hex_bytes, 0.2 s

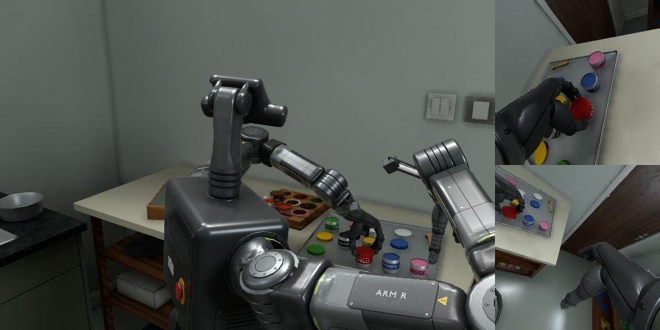R 382 415 783, 0 100 0, 75 0 66, 96, tips 15 -12 123, 21 106 124, 4 106 125, -13 107 122, -28 104 102. L 316 597 1121, 0 100 0, -96 0 -28, 44, tips 15 -18 124, 23 -77 125, 6 -76 124, -10 -43 56, -22 -42 51. Base. Camera 646, 0 29 96, 100 1 0

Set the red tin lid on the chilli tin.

8017FC7FE80080080000080080080080080080080080080080080080080080080080A80B83D800800800B2A800800800800800800800800800800800800800800800800800800
